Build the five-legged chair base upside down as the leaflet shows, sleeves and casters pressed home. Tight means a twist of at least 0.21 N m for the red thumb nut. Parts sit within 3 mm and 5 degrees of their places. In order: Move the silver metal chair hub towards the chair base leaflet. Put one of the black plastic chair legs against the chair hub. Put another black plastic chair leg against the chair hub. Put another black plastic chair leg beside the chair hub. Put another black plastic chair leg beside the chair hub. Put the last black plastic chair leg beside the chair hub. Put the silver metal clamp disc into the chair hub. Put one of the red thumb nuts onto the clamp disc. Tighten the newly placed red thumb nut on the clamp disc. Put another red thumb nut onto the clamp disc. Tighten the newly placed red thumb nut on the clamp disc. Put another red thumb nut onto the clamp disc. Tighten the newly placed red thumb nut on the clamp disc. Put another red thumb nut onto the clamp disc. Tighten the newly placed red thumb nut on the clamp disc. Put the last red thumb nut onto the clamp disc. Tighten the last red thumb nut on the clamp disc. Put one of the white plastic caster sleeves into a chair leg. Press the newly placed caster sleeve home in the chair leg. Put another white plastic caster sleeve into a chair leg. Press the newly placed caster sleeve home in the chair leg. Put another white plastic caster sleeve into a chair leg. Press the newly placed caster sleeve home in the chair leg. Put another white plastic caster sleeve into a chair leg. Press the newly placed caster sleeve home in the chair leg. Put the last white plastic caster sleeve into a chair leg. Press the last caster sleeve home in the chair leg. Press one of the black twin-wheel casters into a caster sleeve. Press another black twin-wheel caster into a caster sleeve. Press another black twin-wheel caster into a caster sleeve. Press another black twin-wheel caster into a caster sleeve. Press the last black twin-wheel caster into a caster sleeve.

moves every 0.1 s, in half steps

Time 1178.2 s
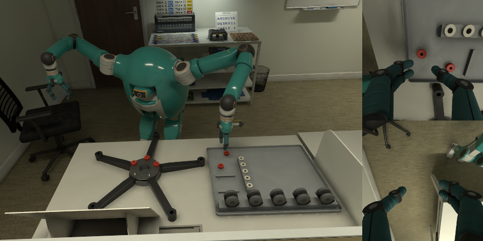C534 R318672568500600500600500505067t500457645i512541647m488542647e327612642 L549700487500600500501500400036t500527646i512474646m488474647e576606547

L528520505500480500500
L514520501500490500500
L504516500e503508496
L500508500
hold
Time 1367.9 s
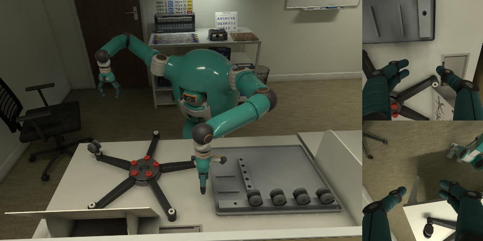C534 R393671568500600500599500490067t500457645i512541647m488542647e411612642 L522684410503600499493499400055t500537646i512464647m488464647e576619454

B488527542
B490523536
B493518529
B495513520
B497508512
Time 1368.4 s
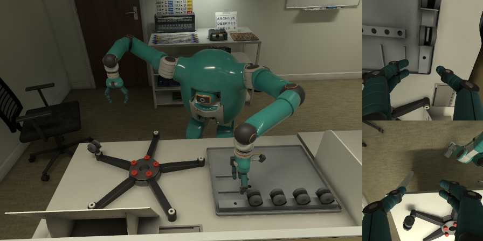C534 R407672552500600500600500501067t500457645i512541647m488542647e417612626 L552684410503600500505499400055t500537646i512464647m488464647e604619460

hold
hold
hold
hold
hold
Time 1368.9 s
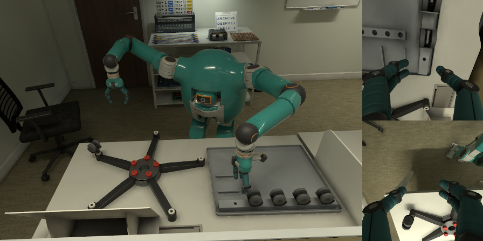C534 R407672552500600500600500502067t500457645i512541647m488542647e418612625 L553684410504600500505499400055t500537646i512464647m488464647e605619461

hold
hold
L525500500
L555498500
L581498499499500498500
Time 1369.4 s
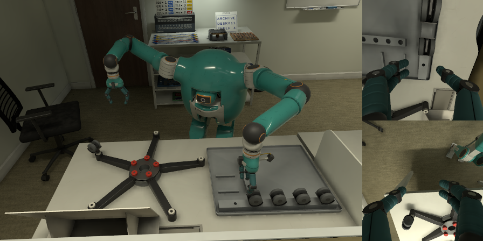C534 R407672552500600500600500502067t500457645i512541647m488542647e418612625 L561684410504600499505499400055t500537646i512464647m488464647e610619462

L597498498
L602498499499502498500
L605498500
L605498500501500497500
L604498498501500497500
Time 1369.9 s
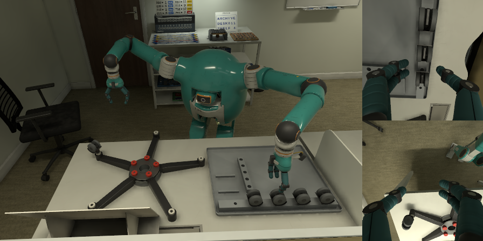C534 R407672552500600500600500502067t500457645i512541647m488542647e418612625 L590683409505600499504499400055t500537646i512464647m488464647e629618469

L604498498
L601498497499502498500
L590504499e537494530
L575510500499500498500e525492521
L545514498e517502514
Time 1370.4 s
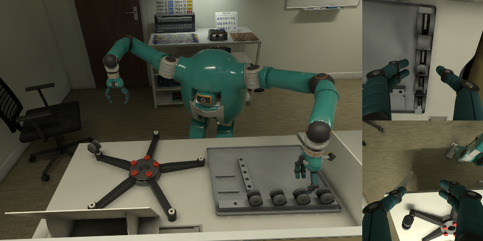C534 R407672552500600500600500502067t500457645i512541647m488542647e418612625 L614685409506600498503498400055t500537646i512464647m488464647e640617477

L518518499e506508503
L503514501e500502500
hold
L499498498
hold
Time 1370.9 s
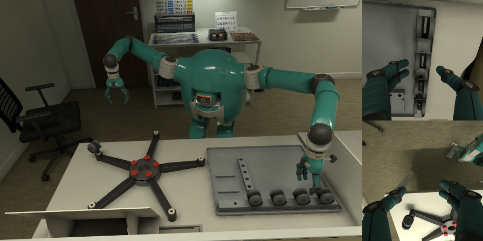C534 R407672552500600500600500502067t500457645i512541647m488542647e418613625 L615687409507600498503498400055t500537646i512464647m488464647e641618478

hold
hold
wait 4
L499524498504502498500
L499546498506504499500
L502550499504502500500
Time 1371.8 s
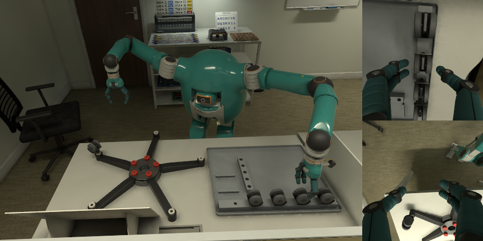C534 R407672552500600500600500502067t500457645i512541647m488542647e418613625 L615693409507600501502501400055t500537646i512464647m488464647e639620476

L502540499
L501532502
L503524501500500500500
L502512499
hold
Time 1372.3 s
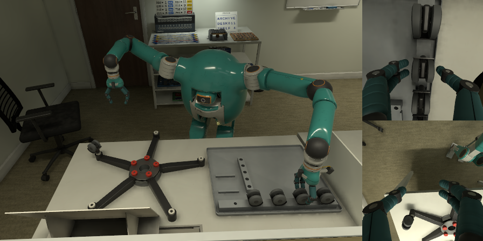C534 R407672551500600500600500502067t500457645i512541647m488542647e418613625 L615700409507600501502501400055t500537646i512464647m488464647e638622475

hold
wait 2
Lt500496500i500505500m500505500
Lt500495500
Lt500495500i500505500m500505500
Lt500495500i500506500m500506500
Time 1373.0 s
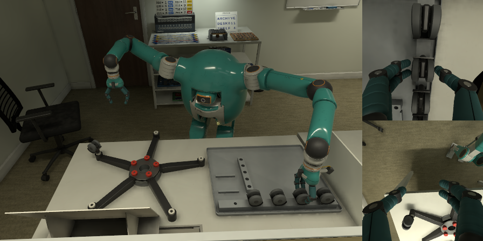C534 R407672552500600500600500502067t500457645i512541647m488542647e418613625 L615700409507600501502501400046t500532646i512469647m488469647e638622475

Lt500495500i500506500m500506500
Lt500495500i500506500m500506500
Lt500499500i500506500m500501500
Lt500485496i500511497m500511497
Lt500470488i500522492m500523492
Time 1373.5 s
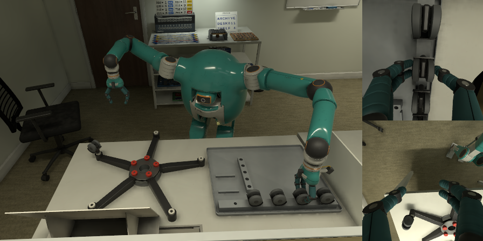C534 R407672552500600500600500502067t500457645i512541647m488542647e418613625 L615700409507600501502501400038t500529646i512474647m488473647e638622475

L500502500t500460479i500530487m500531487
Lt500461480
Li500531487m500532487
Li500532487
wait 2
L498476501
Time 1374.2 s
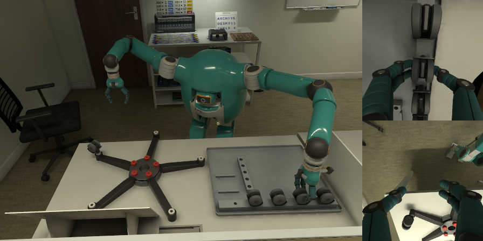C534 R407672552500600500600500502067t500457645i512541647m488542647e418613625 L615699409507600501502501400036t500527645i512474647m488474646e638622475

L497454499
L497444499
L495446503500502500500
L488462516501512502500
L482480530503526501500
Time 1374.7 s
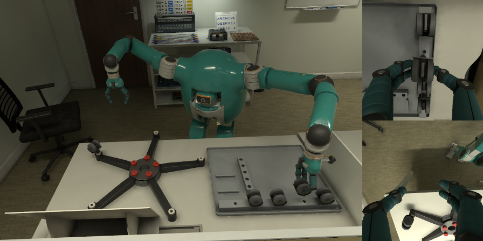C534 R407672552500600500600500502067t500457645i512541647m488542647e418612625 L613687411507600501495501400036t500527645i512474647m488474646e640618477

L479492541503534501500
L476496545503536501500
L476498545503536501500
L476498545503536501500
L475498546503538501500
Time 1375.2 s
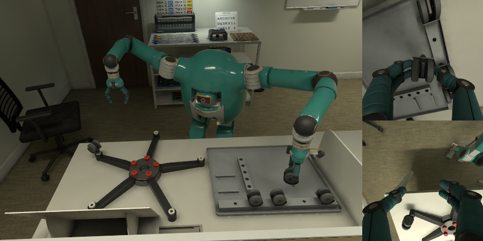C534 R407672552500600500600500502067t500457645i512541647m488542647e418613625 L606686423507600501461503408036t500527645i512474647m488474646e645617482

L474498544503538501500
L472498540504536503500
L471498539504536503500
L467500536501536502500
L465498535501538502500e499490503
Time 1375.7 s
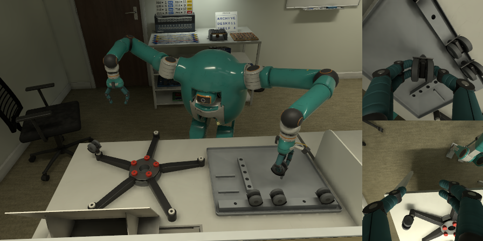C534 R407672552500600500600500502067t500457645i512541647m488542647e418613625 L598686434505600500432504427036t500527645i512474647m488474646e648616485

L464498533503538501500
L462498530503536501500
L461498528503536501500
L457498526503538501500
L456498524501536502500
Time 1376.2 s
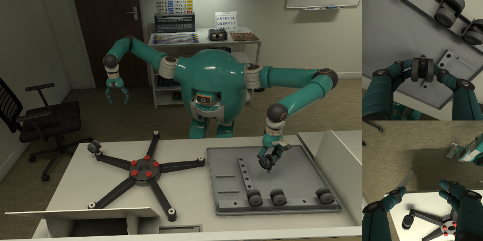C534 R407672552500600500600500502067t500457645i512541647m488542647e418612625 L587685442505600501410505456036t500527645i512474647m488474646e646615484

L453498523501536502500
L452498521503536501500
L454498520503536501500
L454498520501538502500
L452498521501538502500
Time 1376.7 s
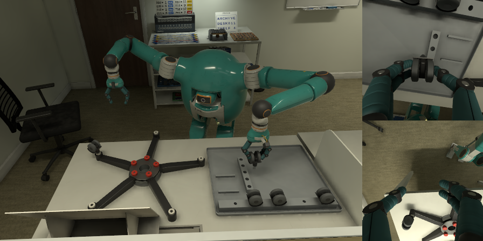C534 R407672552500600500600500502067t500457645i512541647m488542647e418612625 L574684448504600500401504490036t500527645i512474647m488474646e640615478

L452496521501536502500
L451496520501536502500e468492479
L451498520501536502500e468494479
L452498521501538502500
L455498522501538502500
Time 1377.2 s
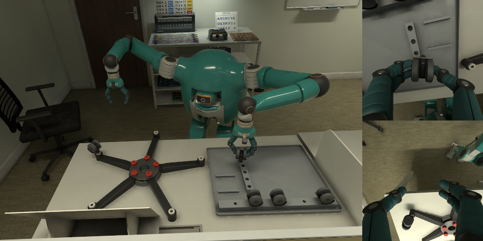C534 R407672552500600500600500502067t500457645i512541647m488542647e418612625 L561684454503600500403502526036t500527645i512474647m488474646e632615472

L454498520501536502500
L452498521501536502500
L452498521500536500500
L454498520500536500500
L453496519501538502500
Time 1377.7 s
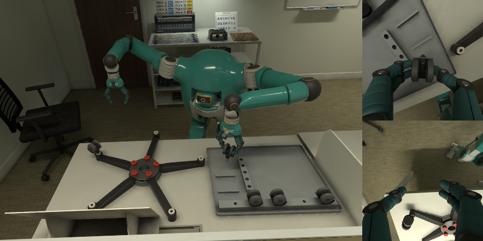C534 R407672552500600500600500502067t500457645i512541647m488542647e418612625 L548683460502600500418501558036t500527645i512474647m488474646e622616466

L451496520501538502500e455496484
L452498521501536502500
L453498523500536500500
L452498521500536500500
L452498521501538502500
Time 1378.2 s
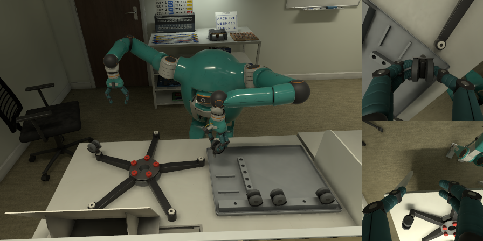C534 R407672552500600500600500502067t500457645i512541647m488542647e418612625 L534683466501600500444501583036t500527645i512474647m488474646e609616462

L454498520501538502500
L454498520501536502500
L454498520500536500500
L458502518498532501500
L466508516499526503500e462500498
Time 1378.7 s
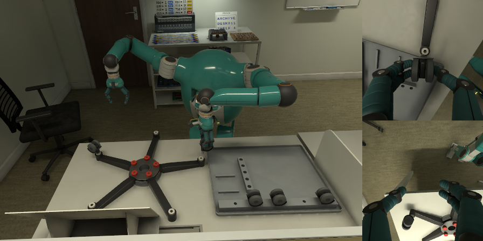C534 R407672552500600500600500502067t500457645i512541647m488542647e418612625 L522683471500600500474500597036t500527645i512474647m488474646e597617460

L480516509501516502500
L492518502500506500500
L498514501500502500500
hold
hold
hold
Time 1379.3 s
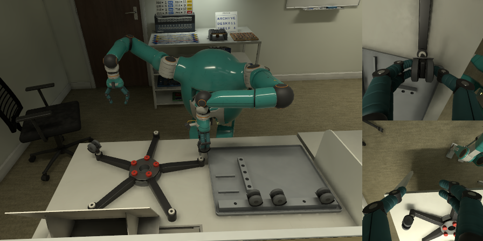C534 R407672552500600500600500502067t500457645i512541647m488542647e418612625 L520686472500600500479500598036t500527645i512474647m488474646e593619459

L502500499
hold
hold
hold
L503510501499500498500t500463482i500533486
L507522501
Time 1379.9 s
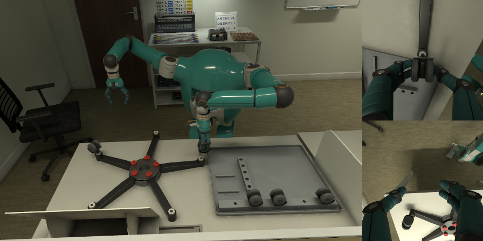C534 R407672552500600500600500502067t500457645i512541647m488542647e418612625 L521687472500600500479500598036t500527645i512474647m488474646e594619459

L505524502497500499500
L503520501
L500520500
L500522500
L500522500
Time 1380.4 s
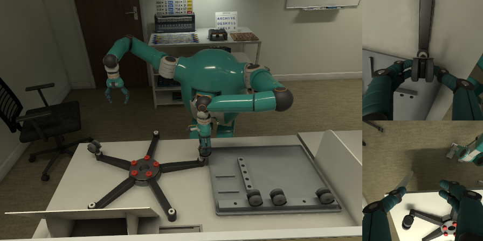C534 R407672552500600500600500502067t500457645i512541647m488542647e418612625 L521693472501600499479501598036t500527645i512474647m488474646e593622459

L500520500
L500512500
hold
L500500500
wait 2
L501508502
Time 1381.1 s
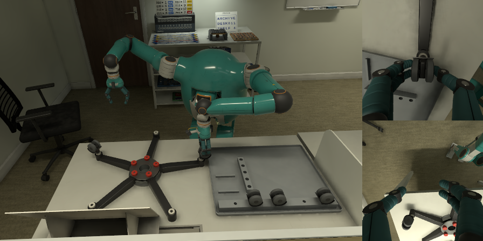C534 R407672552500600500600500502067t500457645i512541647m488542647e418612625 L521696472501600499479501598036t500527645i512474647m488474646e593624458

L503516501
L504522503
L504526503
L504530503t500462481i500532487
L504534503
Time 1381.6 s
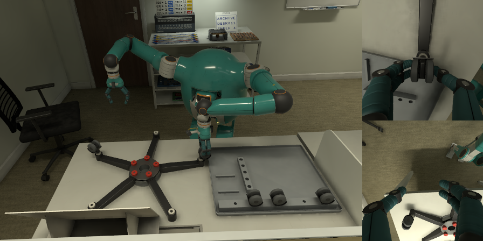C534 R407672552500600500600500502067t500457645i512541647m488542647e418612625 L521697472500600498479502598036t500526644i512474646m488473646e593625458

hold
L505532502
L504522500
L504510500
L502496499
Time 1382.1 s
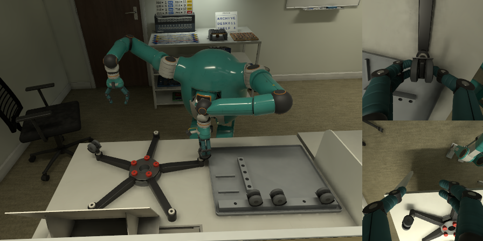C534 R407672552500600500600500502067t500457645i512541647m488542647e418612625 L521697472500600498479502598036t500526644i512473647m488473646e593625458

L501486497
L502486499
L500486500
hold
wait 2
L500496500t500480493i500517495m500517495
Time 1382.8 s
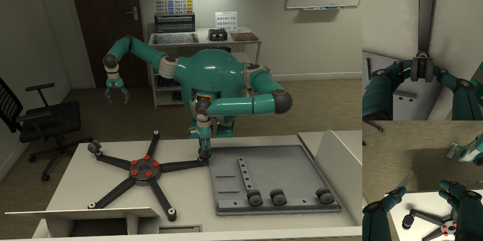C534 R407672551500600500600500502067t500457645i512541647m488542647e418612625 L521696472501600499479501598036t500526644i512473647m488473646e593624458

L500500500t500499500i500501500m500501500
Lt500501500i500499500m500499500
Lt500502500i500497500m500497500
Lt500503500i500497500m500497500
L500498500t500507500i500493500m500493500
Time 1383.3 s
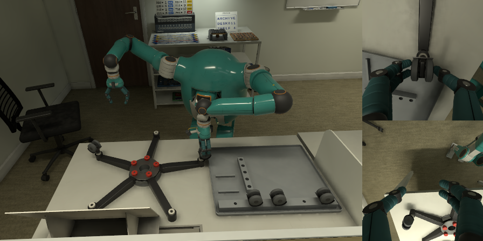C534 R407672552500600500600500502067t500457645i512541647m488542647e418612625 L521696472501600499479501598043t500530645i512470647m488469647e593624458

L501490502t500508501m500494500
L501478502t500505501m500496500e499480503
L500468500
L500464500t500501500
L500476500
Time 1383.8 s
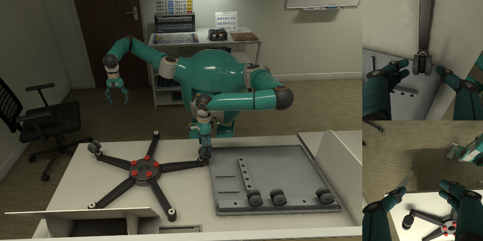C534 R407672552500600500600500502067t500457645i512541647m488542647e418612625 L521689472501600499479502598055t500536646i512464647m488464647e594620459

hold
hold
L509482495500492500500
L521464489500484500500
L536472483500476500500
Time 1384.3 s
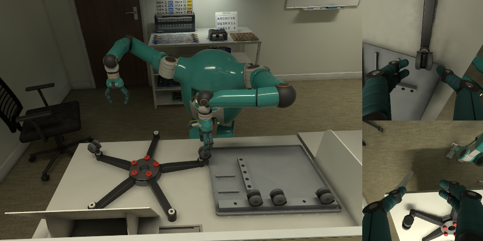C534 R407672552500600500600500502067t500457645i512541647m488542647e418612625 L523685471501600499473502596056t500537646i512464647m488464647e596617460

L548492476502468499500
L553500471502462499500
L553500471500460500500
L553500471499462498500
L553500471499462498500e547492515
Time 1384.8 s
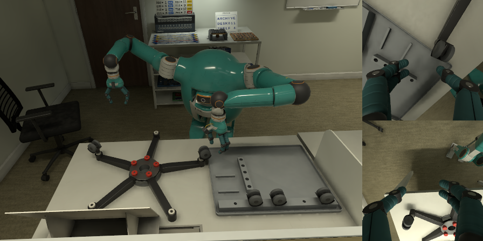C534 R407672552500600500600500502067t500457645i512541647m488542647e418612625 L537683463502600499442502582056t500537646i512464647m488464647e611617462

L553500471500462500500e549488519
L551500472500464500500e549494519
L551500472499464498500
L553500471497462499500
L553500471498462501500
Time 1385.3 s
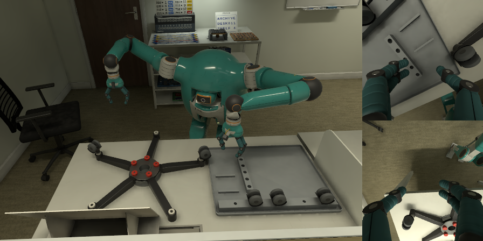C534 R407672552500600500600500502067t500457645i512541647m488542647e418612625 L552683455502600499417502556056t500537646i512464647m488464647e624615468

L553500471500462500500
L553500471499462498500
L553500471499462498500
L551500472500462500500
L551500472498462501500
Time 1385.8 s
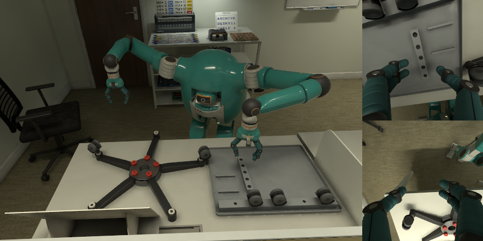C534 R407672552500600500600500502067t500457645i512541647m488542647e418612625 L567683448503600500402503522056t500537646i512464647m488464647e635616474

L551500472497464499500
L554500473499464498500
L553500471499462498500e522494520
L553500471497462499500e520490521
L551498472498462501500
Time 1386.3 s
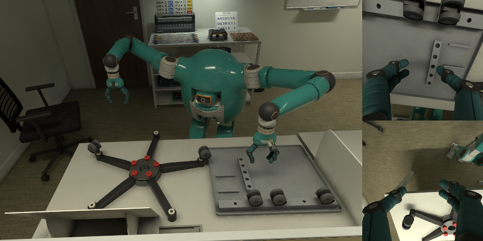C534 R407672552500600500600500502067t500457645i512541647m488542647e418612625 L581683440504600499401504486056t500537646i512464647m488464647e642615480

L551500472498462501500
L553500471497462499500
L553500471499462498500
L554500473499462498500
L553500471498464501500
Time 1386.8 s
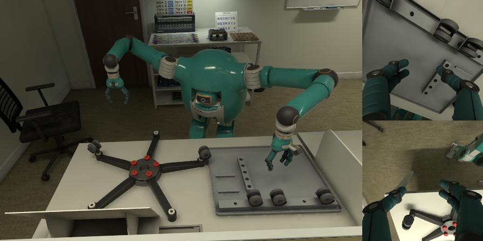C534 R407672552500600500600500502067t500457645i512541647m488542647e418612625 L596683432504600499413503451056t500537646i512464647m488464647e646615484

L553500471498464501500
L551500472497462499500
L551500472497462499500
L552498474497462499500
L554500473497462499500
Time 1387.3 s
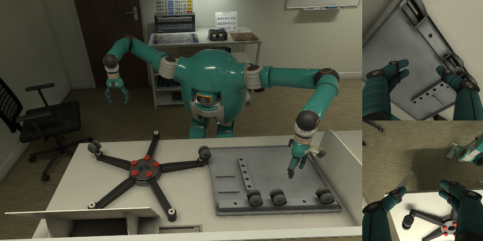C534 R407672552500600500600500502067t500457645i512541647m488542647e418612625 L610683424505600499436502424056t500537646i512464647m488464647e649616487

L553500471497462499500
L551500472497464499500
L551500472497464499500
L551500472498462501500
L551500472498462501500
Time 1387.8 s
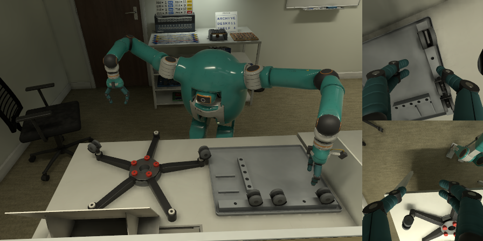C534 R407672552500600500600500502067t500457645i512541647m488542647e418612625 L625683416505600499467500406056t500537646i512464647m488464647e649617486

L553500471497462499500
L551500472497464499500e491498491
L547504474497466499500
L539506479497472499500
L525516487497484499500
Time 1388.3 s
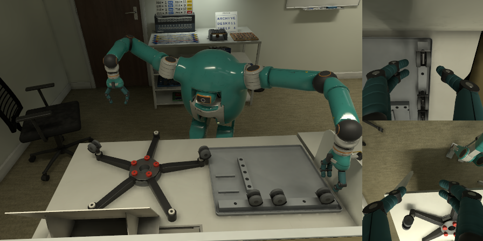C534 R407672552500600500600500502067t500457645i512541647m488542647e418612625 L637684410506600498497499400056t500537646i512464647m488464647e647617484

L509520495497494499500
L502514499
hold
L500500500500500500500
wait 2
L494522501504500500500
